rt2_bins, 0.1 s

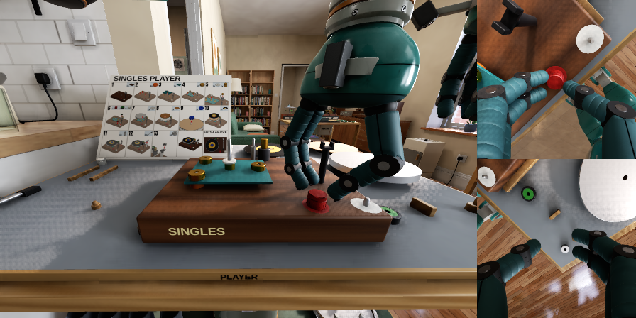R 414 -306 176, 0 1 -100, 80 -60 -1, 37, tips 0 -27 146, 12 26 147, -12 27 147. L 364 -101 90, 2 5 -100, -80 -60 -4, 18, tips 0 16 143, 12 -17 145, -12 -19 146. Base. Head 0 19. Camera 192 0 178, 95 0 -32, 0 -100 0

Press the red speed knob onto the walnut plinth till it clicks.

0 127 134 121 128 128 131 181 128 128 128 128 128 128 128 128 128 129 131 139 128 128 129 210 128 129 128 128 128 128 128 127 128 128 128 128 128 128
